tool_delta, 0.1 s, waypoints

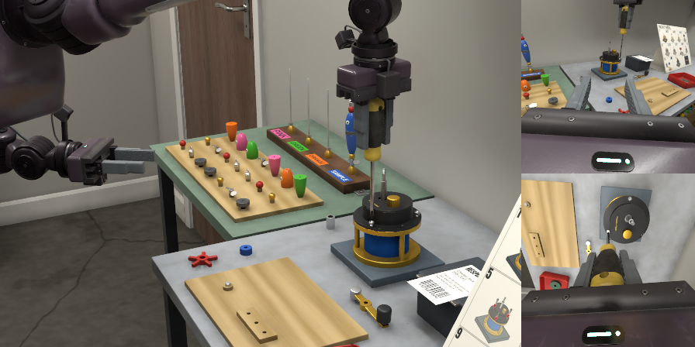R 161 452 1298, 0 100 -1, 86 1 52, 33. L -228 531 1443, 98 0 -20, -20 0 -98, 49. Base. Camera 693, -1 36 93, 100 4 0

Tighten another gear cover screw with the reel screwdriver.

R500500505500500501467 L500500500500500500500 B500499501
